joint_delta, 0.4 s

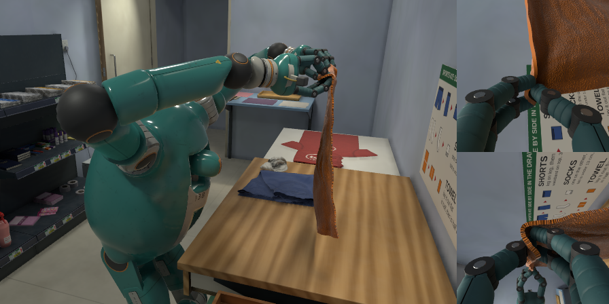R joints 151 96 -104 126 73 -20 -125, 481 -110 1365, 74 67 -9, -7 -6 -100, 0, tips 0 -5 146, 12 5 147, -12 5 146. L joints 118 100 -66 126 84 -26 39, 478 138 1365, 74 -66 -8, -4 8 -100, 0, tips 0 6 146, 12 -5 147, -12 -3 145. Torso joints 458. Base. Camera 512 -995 1476, -26 91 -33, 96 29 3

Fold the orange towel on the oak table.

R500500500500501500499500t500526483i500478488m500481489 L500500500500501500499500t500472482i500521488m500516491 B500500500
